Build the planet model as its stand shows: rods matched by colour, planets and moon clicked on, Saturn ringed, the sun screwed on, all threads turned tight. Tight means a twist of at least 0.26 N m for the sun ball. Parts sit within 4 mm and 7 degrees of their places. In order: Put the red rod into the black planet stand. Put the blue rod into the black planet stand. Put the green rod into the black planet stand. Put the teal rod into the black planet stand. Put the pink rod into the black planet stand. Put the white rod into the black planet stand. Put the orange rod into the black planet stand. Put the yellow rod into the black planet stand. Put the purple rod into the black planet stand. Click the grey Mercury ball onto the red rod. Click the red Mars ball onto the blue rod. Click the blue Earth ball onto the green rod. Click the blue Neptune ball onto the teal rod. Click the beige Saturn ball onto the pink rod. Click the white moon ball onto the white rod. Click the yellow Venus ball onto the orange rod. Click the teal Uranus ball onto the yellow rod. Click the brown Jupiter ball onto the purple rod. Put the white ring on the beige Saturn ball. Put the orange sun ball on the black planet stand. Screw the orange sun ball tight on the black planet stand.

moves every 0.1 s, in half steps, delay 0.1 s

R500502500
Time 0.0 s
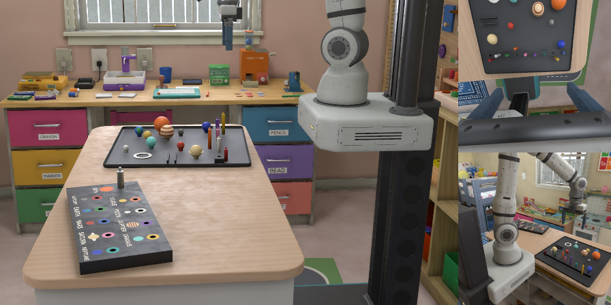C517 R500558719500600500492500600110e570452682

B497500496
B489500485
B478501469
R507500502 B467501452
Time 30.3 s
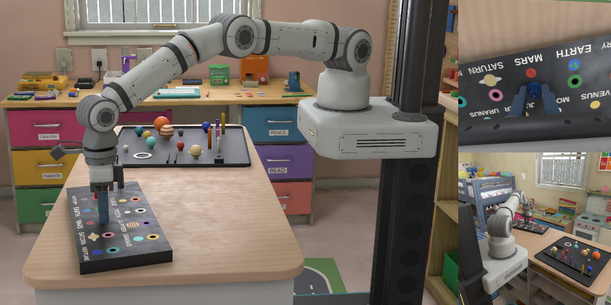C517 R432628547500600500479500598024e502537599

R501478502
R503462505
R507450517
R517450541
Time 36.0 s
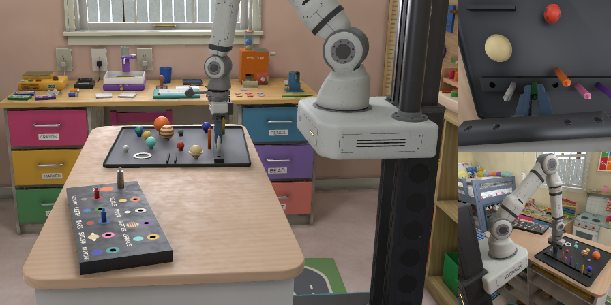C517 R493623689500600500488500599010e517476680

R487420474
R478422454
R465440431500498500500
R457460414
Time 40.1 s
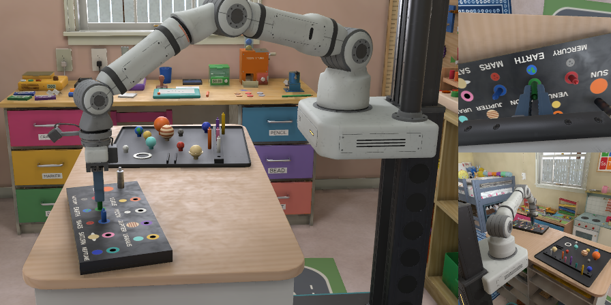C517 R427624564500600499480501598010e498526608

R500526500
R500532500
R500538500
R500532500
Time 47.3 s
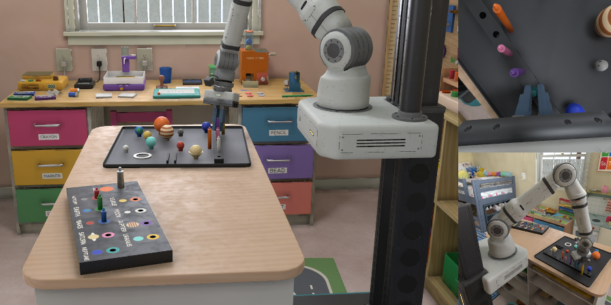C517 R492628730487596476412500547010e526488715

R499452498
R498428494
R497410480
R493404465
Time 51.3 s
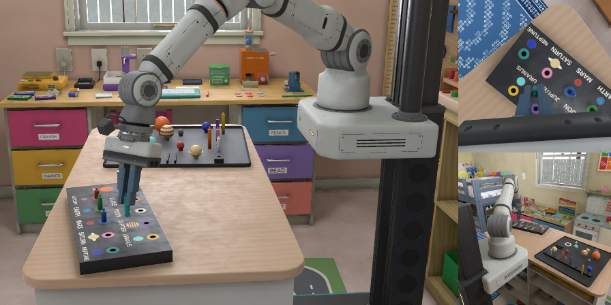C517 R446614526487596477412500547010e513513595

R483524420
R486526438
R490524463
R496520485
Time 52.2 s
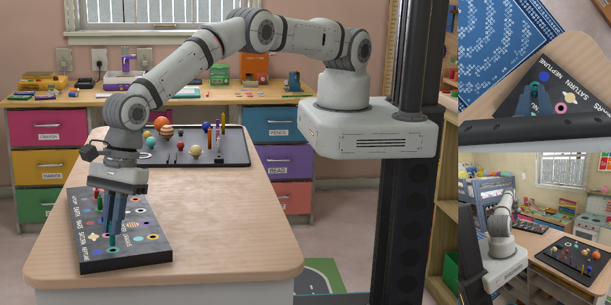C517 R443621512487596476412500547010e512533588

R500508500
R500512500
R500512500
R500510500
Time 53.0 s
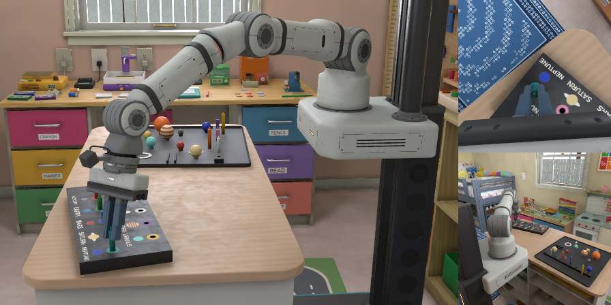C517 R443624512487596476412500547010e512535588

R500524500
R500528500
R500534500
R500540500
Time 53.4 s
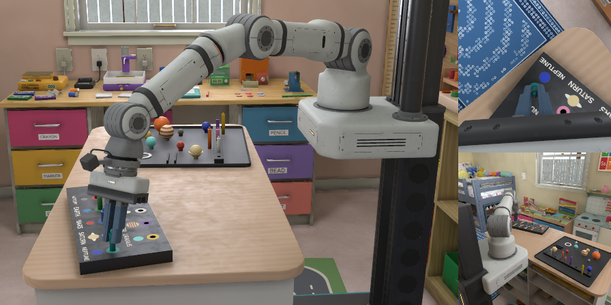C517 R443626512487596475412500547010e512537588

R500536500
hold
hold
R500512500500500500514
R500504500
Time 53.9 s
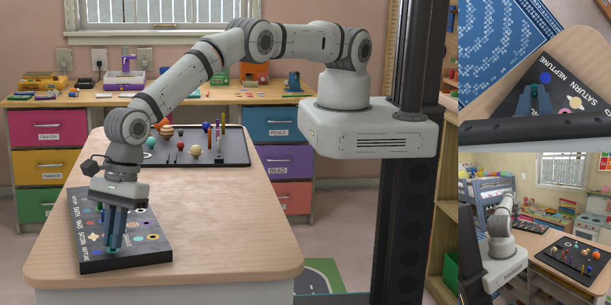C517 R443628512487596475412500547010e511538588

R500502500
R500498500
hold
R500498500
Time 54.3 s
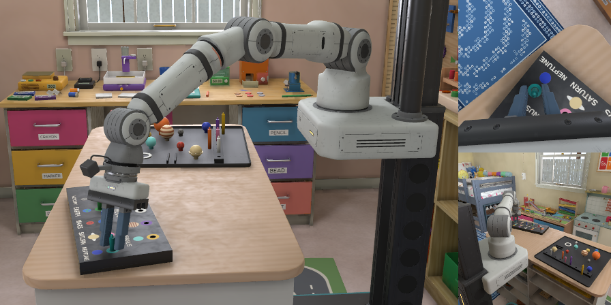C517 R443628512487596475412500547024e511537588

R500490500
R501480502
R501470504
R503464512
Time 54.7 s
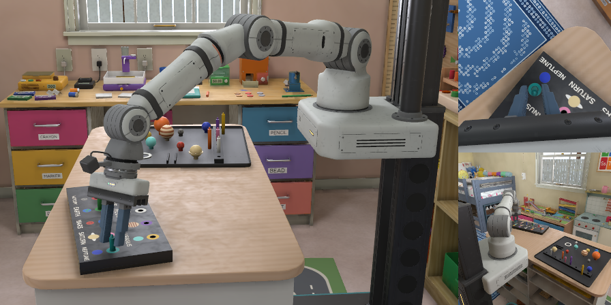C517 R443624512487596475412500547024e512534588

R509468533502500499500
R516474560502500499503
R520482586
R525486601501498498500
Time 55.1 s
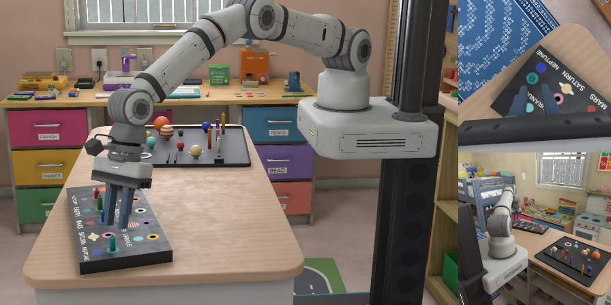C517 R446618524487596476412499547027e513517594

R526492607
R527496609504498499500
R527498609
R528498608503498497500
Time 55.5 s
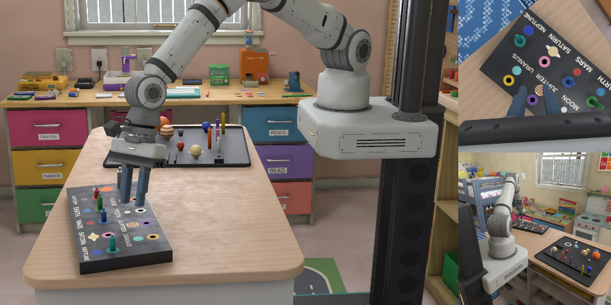C517 R452616547487597477411499546027e514500604

R527498609
R527498609
R527498609504498499500
R526498607
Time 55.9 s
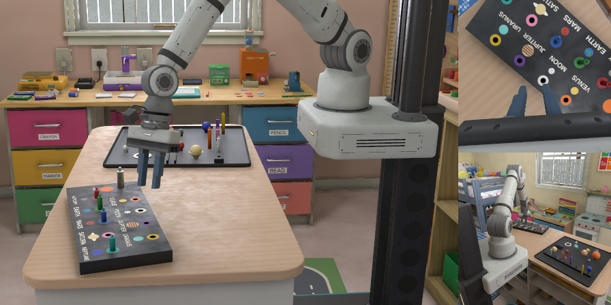C517 R457615567489597478411500545027e515489616

R526498607
R527498609503500497500
R527498609
R526498607504498499500
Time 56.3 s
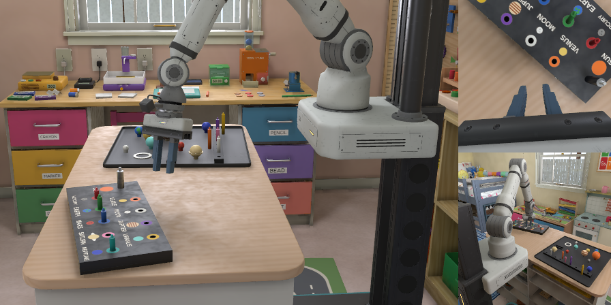C517 R463614590490597480411500545027e517481627

R527500609
R527498609504498499500
R527498609
R526500607
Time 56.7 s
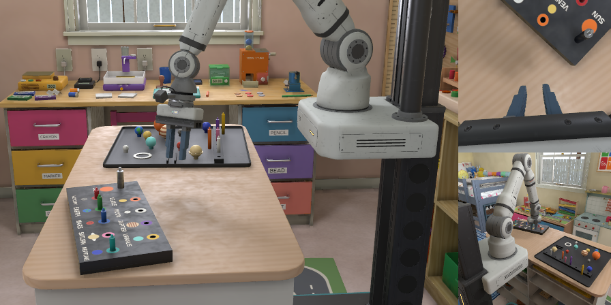C517 R469613616491598481410500543027e518476640

R526500607501498498500
R527500609503498497500
R528498608
R528498608504498499500
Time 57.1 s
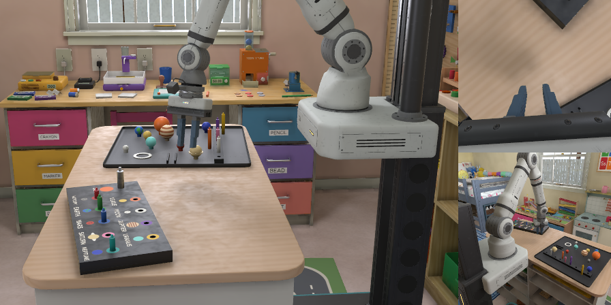C517 R475612639492598482410500543027e520472653

R527498609
R527500609504498499500
R526500607
R526500607
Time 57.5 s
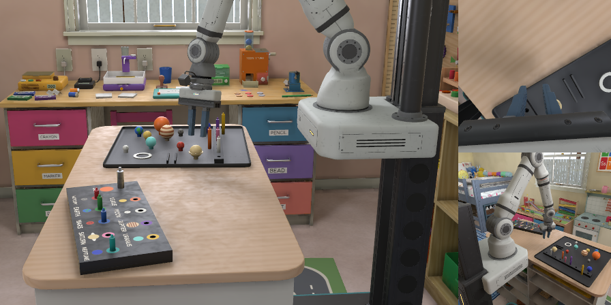C517 R480611659492598484409500541027e523470666

R527500609504498499500
R527500609
R527502609504498499500
R526504607
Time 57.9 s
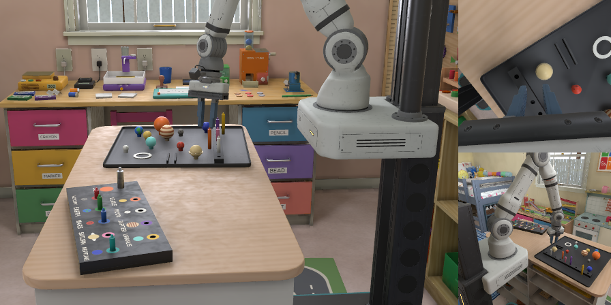C517 R486611682493599485409500541027e527469679

R523510604503500497500
R522514598503500497500
R519522580504498499500
R513526559
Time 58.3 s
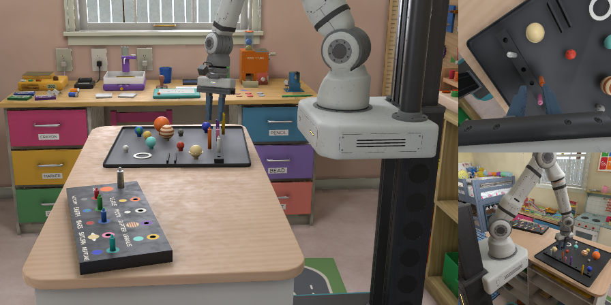C517 R491612703494599486408500540027e528472691

R507526533
R502522514
R501514504
hold
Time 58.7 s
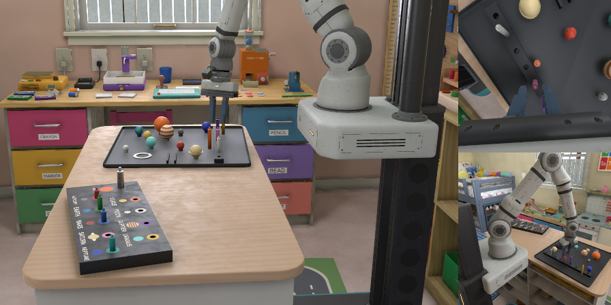C517 R492617709494599487408500539027e527475695

hold
hold
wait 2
R500516500
R500532500
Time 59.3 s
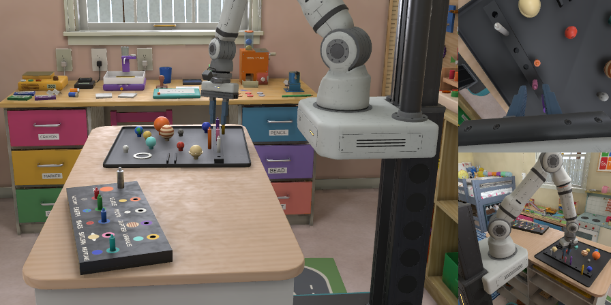C517 R493617709494599487408500539027e526476696

R500544500
R500546500500498500500
R500534500
R500520500500500500473
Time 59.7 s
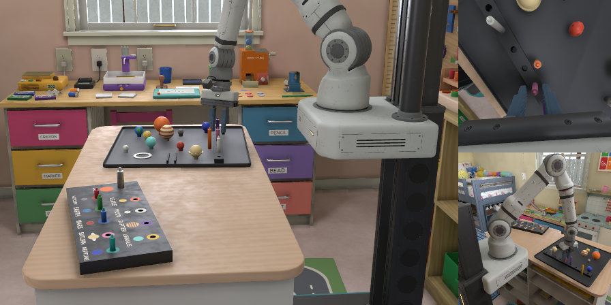C517 R493626709495599487408500539027e521482699

hold
R500504500500502500500
R500502500
hold
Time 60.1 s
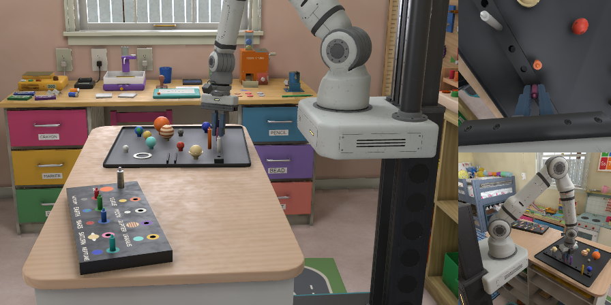C517 R492627709494599487408500540010e520482700

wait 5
R500500500
R500492500
R502478499
R501452498
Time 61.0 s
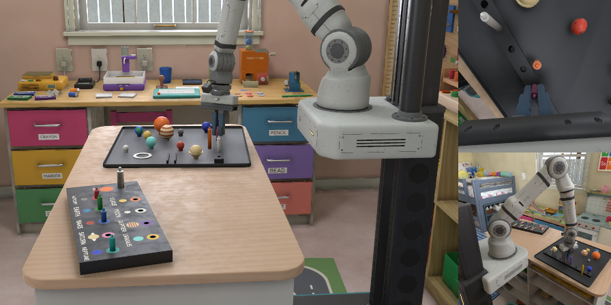C517 R492626709494599487408500540010e522480699

R498430492
R493416475500502500500
R486414454500506500500
R480428431500508500500
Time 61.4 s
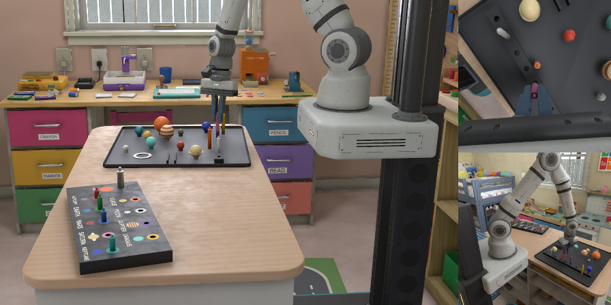C517 R491610706494599488409499541010e532469688

R475450412500510500500
R470472400498510499500
R468488395498510499500
R468502395498512501500
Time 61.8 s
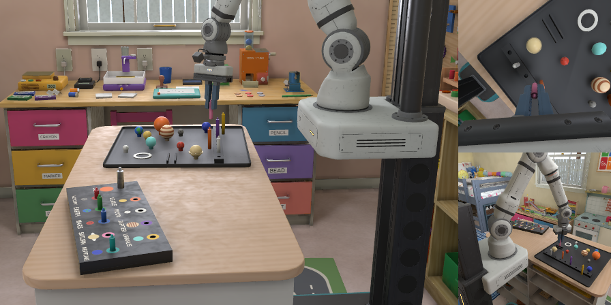C517 R486600687494599488412500547010e534464675

R468510393499512502500
R468512393498512501500
R466512393500512500500
R466514393500512500500
